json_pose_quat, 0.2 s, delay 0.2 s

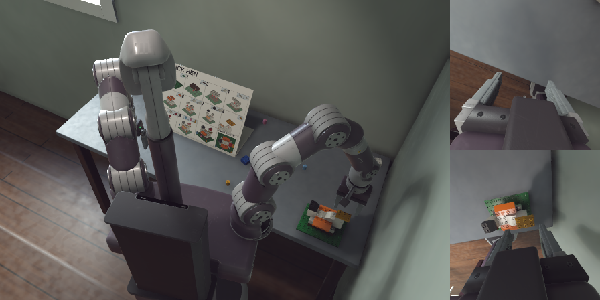R 240 -486 164, 0 0 -100, -25 -97 0, 59. L 393 359 100, 0 0 -100, 0 -100 0, 94. Base. Camera -538 -251 1252, 64 15 -75, 24 -97 0
{"right": {"position": [0.240, -0.486, 0.164], "rotation": [0.001, 0.992, -0.125, 0.000], "gripper": 0.059}, "left": {"position": [0.393, 0.359, 0.100], "rotation": [0.000, 1.000, 0.000, -0.001], "gripper": 0.094}, "base": [0.000, 0.000, 0.000]}

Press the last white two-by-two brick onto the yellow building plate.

{"right": {"position": [0.236, -0.486, 0.165], "rotation": [0.001, 0.992, -0.125, 0.001]}, "left": {"position": [0.390, 0.359, 0.101], "rotation": [0.000, 1.000, 0.000, 0.001]}, "base": [0.015, -0.001, 0.000]}
